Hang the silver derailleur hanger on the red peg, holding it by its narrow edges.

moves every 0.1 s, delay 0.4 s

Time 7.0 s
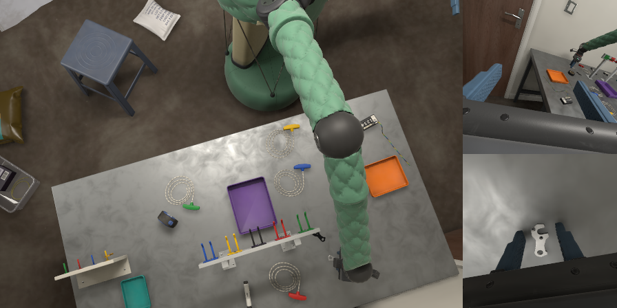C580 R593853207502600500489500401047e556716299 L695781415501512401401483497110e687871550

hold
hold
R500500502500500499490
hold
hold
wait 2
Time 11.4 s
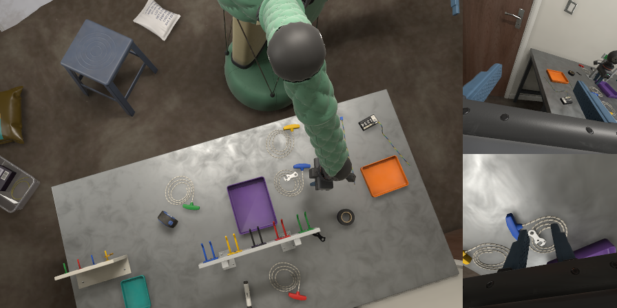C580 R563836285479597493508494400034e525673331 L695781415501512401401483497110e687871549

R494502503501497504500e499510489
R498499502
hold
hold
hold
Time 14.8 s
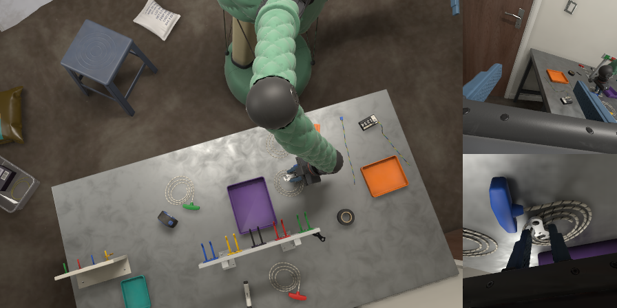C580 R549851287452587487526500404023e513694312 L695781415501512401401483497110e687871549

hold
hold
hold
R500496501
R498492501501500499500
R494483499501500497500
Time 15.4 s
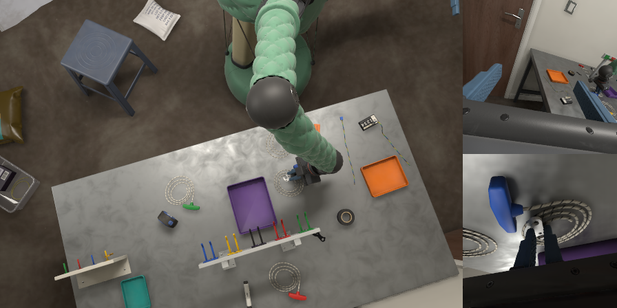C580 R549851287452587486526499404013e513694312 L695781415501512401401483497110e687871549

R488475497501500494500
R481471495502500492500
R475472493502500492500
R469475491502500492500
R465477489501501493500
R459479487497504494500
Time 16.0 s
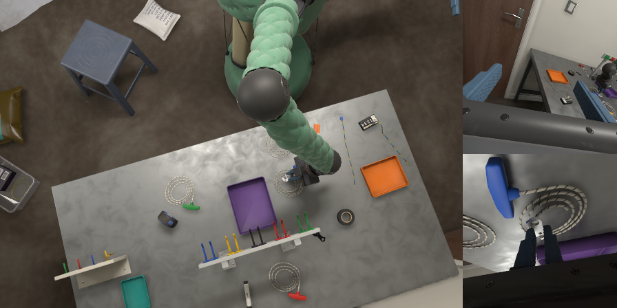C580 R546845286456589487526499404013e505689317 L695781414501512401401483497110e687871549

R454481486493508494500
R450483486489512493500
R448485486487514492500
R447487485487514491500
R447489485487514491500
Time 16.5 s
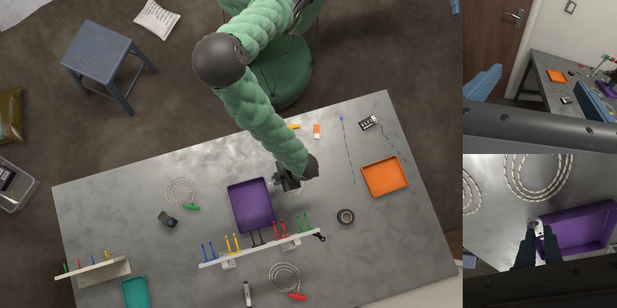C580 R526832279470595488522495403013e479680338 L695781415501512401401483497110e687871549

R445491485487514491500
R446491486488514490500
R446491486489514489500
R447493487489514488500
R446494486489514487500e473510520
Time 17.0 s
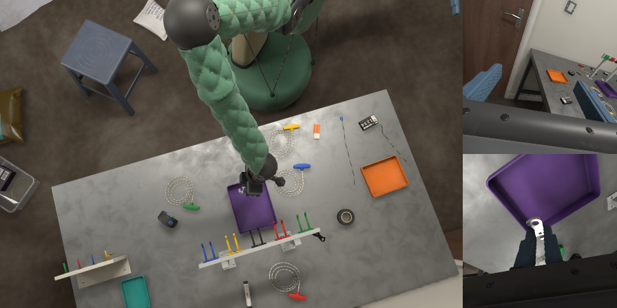C580 R499826272481594473495471404013e466675355 L695781415501512401401483497110e687871549

R447494487490514487500e472513519
R448494486491513487500e466518520
R446495486491513487500
R447496486491513486500e464525520
R446495485491513485500e463530522
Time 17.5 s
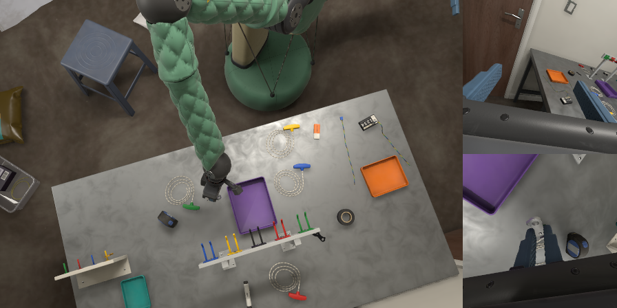C580 R472823264491591459466459416013e454678367 L695781415501512401401483497110e687871549

R448496486492512485500e459538524
R451497487493511486500e459542525
R452497487493510486500e461546523
R452498486494510485500e464550521
R450498485494511484500e468552518
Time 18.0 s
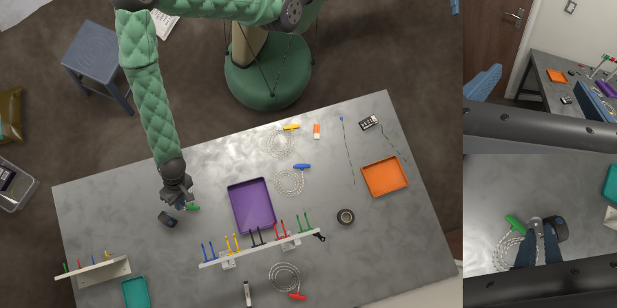C580 R443821257503584445436459435013e432692381 L695781415501512401401483497110e687871549

R449498484494510483500e472552514
R448499483494510482500e477550508
R449499482494510482500e480553503
R450499482495509482500
R451499481496508482500
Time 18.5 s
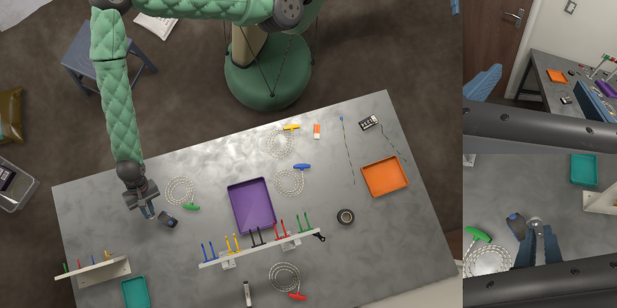C580 R417821249513574434416474453013e411718394 L695781415501512401401483497110e687871549

R458499484496507485500
R471499488497505490500
R485498494499503494500
R495498499
hold
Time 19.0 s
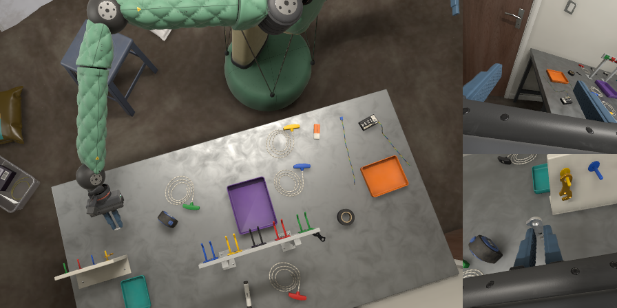C580 R390822239525561425405501470013e401747397 L695781415501512401401483497110e687871549

hold
R498498501
R494499499
R489499496
R481499492
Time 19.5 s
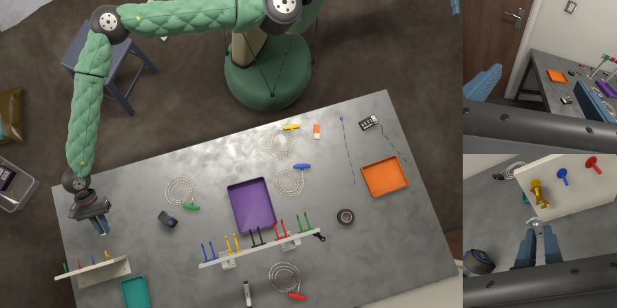C580 R382822235527557422404510474013e400756395 L695781415501512401401483497110e687871549

R474499488
R470499485e503522474
R470500483499501500500e504524472
R472500480
R477499479
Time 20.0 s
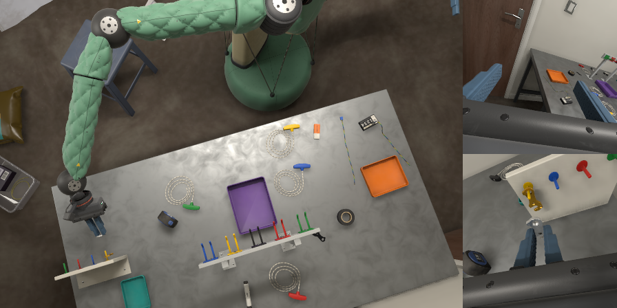C580 R377822233527557422404511474013e400758392 L695781415501512401401483497110e687871549

R485500479
R491500481
R497499486
R501499491
R503499493
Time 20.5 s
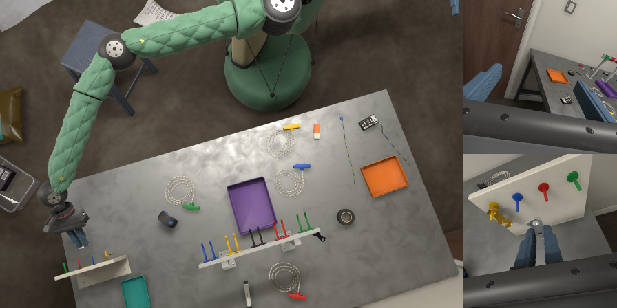C580 R362823223527556422404511474013e403768377 L695781415501512401401483497110e687871550

R503499492
R502499491
R503500491
R503500493
R501499496
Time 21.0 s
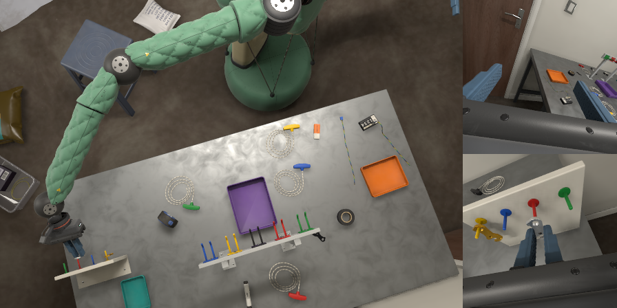C580 R360824215527556422404511475013e406771367 L695781415501512401401483497110e687871550

hold
hold
hold
hold
R500498501500499500510
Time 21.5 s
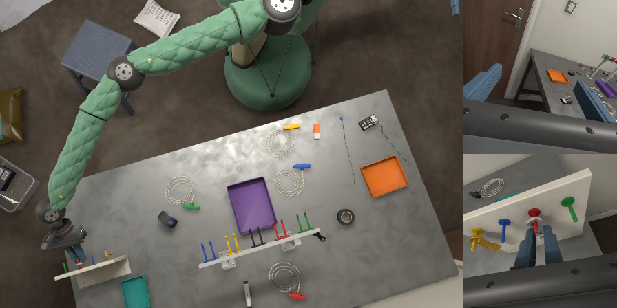C580 R361824211527556422404510475013e408772362 L695781415501512401401483497110e687871550

R500499501500499500505
hold
hold
R500498502500501500513
hold
hold
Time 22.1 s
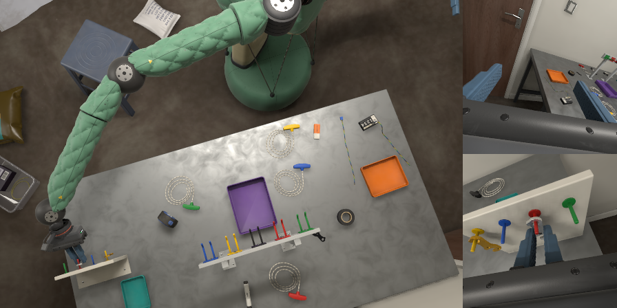C580 R362825210527557422404510474018e409772361 L695781415501512401401483497110e687871550

hold
hold
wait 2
R499498504
R498497507
R496496513
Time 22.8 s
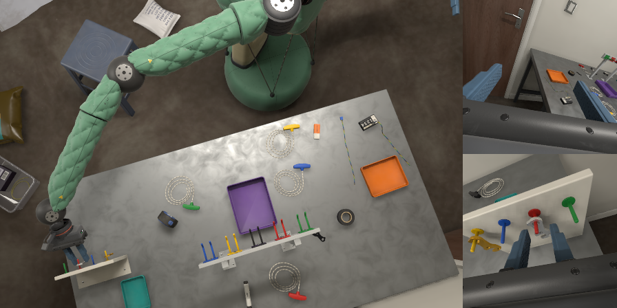C580 R362825210527557422404510475031e408772362 L695781415501512401401483497110e687871550

R494495520500500500515
R491492529
R490488533499499500540
R489484535499499499540
R490482533500500499540
R493484526500500500528
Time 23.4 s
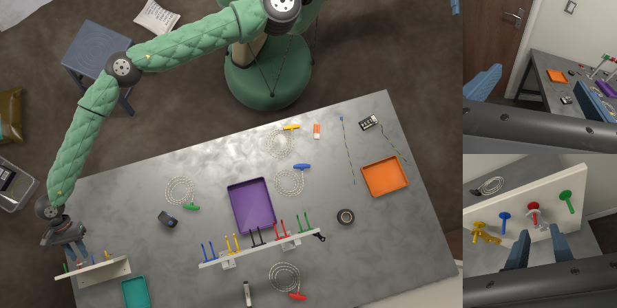C580 R360824215526557422404510475031e406770367 L695781415501512401401483497110e687871550

R496487517e496497512
R498493508
hold
hold
hold
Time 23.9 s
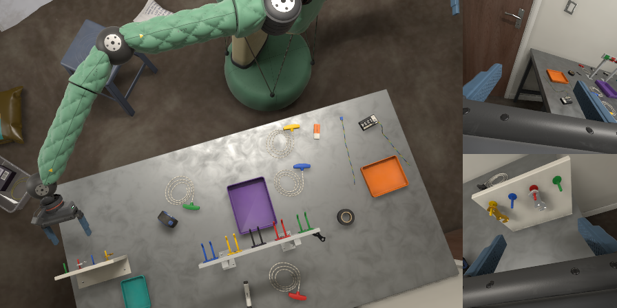C580 R356817231527556422404510475110e401764383 L695781415501512401401483497110e687871550

hold
hold
hold
hold
hold
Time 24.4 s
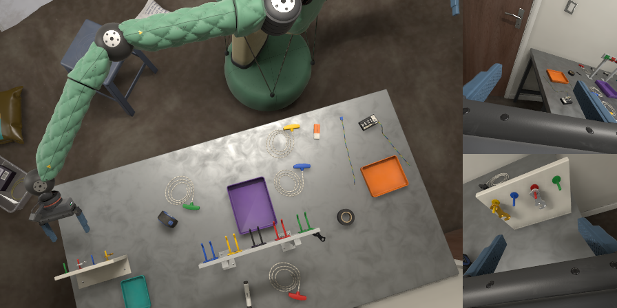C580 R355816233527556422404510474110e401764385 L695781414501512401401483497110e687871549

hold
hold
hold
hold
hold
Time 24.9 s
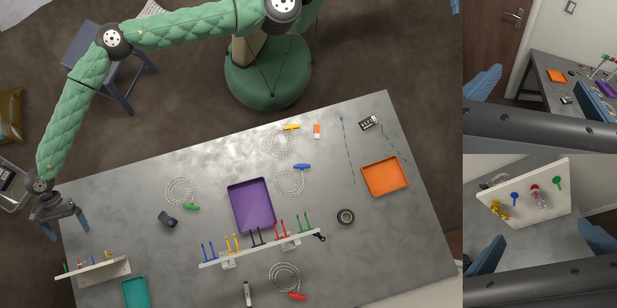C580 R355816233527556422404510474110e401764385 L695781415501512401401483497110e687871549

hold
hold
hold
hold
hold
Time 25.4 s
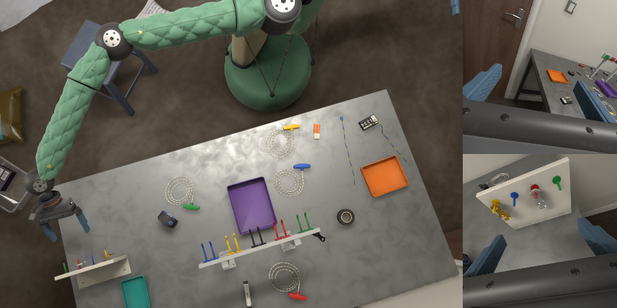C580 R355816233527556422404510474110e401764385 L695781415501512401401483497110e687871549

done
